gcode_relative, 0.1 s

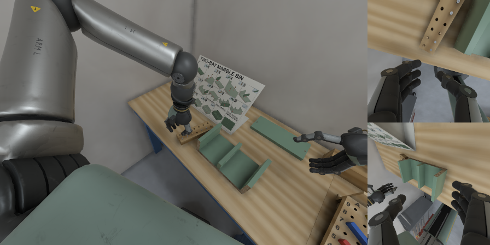R 496 -254 220, -2 64 -77, -20 -76 -62, 97, tips 0 -59 145, 23 56 147, 0 57 147, -23 57 147. L 438 208 154, 2 10 -99, -23 -97 -11, 32, tips 0 26 145, 23 -24 147, 0 -24 147, -23 -24 146. Base. Camera 125 34 637, 57 27 -77, 43 -90 0

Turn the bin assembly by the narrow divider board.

T1 G91 G1 X-0.4 Y-0.9 Z0.0 A0.0 B0.0 C0.0 S97.7
T2 G91 G1 X-0.4 Y-0.9 Z0.4
